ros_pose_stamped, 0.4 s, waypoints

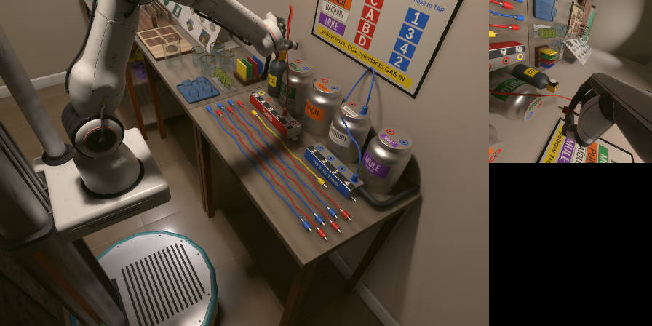R 792 197 325, 92 9 -37, -13 99 -9, 1, tips 25 50 153, 26 81 156, 9 64 89, -15 61 80, -31 59 72. Base. Camera 69 -696 866, 36 59 -72, 87 -50 2
pose: {position: {x: 0.7916, y: 0.1966, z: 0.3252}, orientation: {x: -0.080, y: 0.824, z: 0.002, w: 0.561}}
gripper: {position: 0.0013}
thumb: {thumb_x: 0.0247, thumb_y: 0.0500, thumb_z: 0.1534}
index: {index_x: 0.0257, index_y: 0.0812, index_z: 0.1563}
middle: {middle_x: 0.0094, middle_y: 0.0640, middle_z: 0.0892}
ring: {ring_x: -0.0146, ring_y: 0.0608, ring_z: 0.0796}
little: {little_x: -0.0311, little_y: 0.0592, little_z: 0.0724}
base: {forward: 0.0000, left: 0.0000, turn_left: 0.000}

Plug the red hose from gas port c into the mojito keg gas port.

pose: {position: {x: 0.8833, y: 0.2400, z: 0.3190}, orientation: {x: -0.009, y: 0.811, z: 0.017, w: 0.585}}
gripper: {position: 0.0000}
thumb: {thumb_x: 0.0267, thumb_y: 0.0666, thumb_z: 0.1463}
index: {index_x: 0.0288, index_y: 0.0651, index_z: 0.1479}
middle: {middle_x: 0.0094, middle_y: 0.0641, middle_z: 0.0892}
ring: {ring_x: -0.0150, ring_y: 0.0613, ring_z: 0.0792}
little: {little_x: -0.0302, little_y: 0.0587, little_z: 0.0724}
